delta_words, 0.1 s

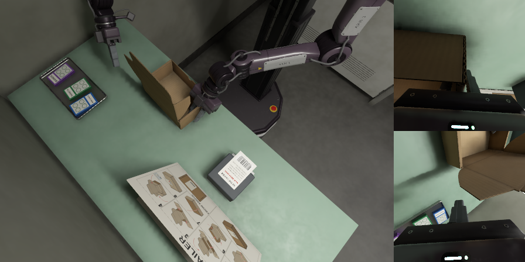R -281 750 528, 10 76 -65, 52 -59 -61, 0. L 1 874 378, -42 84 -35, 65 0 -76, 27. Base. Camera 902, 1 94 34, 100 -1 0

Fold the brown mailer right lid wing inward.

R right 9 down 4 near 8 tipaway 0 L right 2 down 8 tipaway 0 close 20 B500500500
